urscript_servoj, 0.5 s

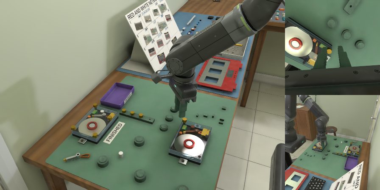R joints 0 33 99 0 47 139, 489 -66 71, 0 0 -100, 66 -75 0, 25. Torso joints 409. Base. Camera 320 574 616, 35 -73 -59, -91 -42 -2
servoj([0.0016, 0.5808, 1.7274, -0.0009, 0.8285, 2.4224])
rq_move(197)
set_torso([0.409])
set_base([0.000, 0.000, 0.0000])

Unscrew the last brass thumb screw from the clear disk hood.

servoj([0.0057, 0.6036, 1.7963, -0.0023, 0.7380, 2.9139])
set_base([0.000, 0.000, -0.0001])
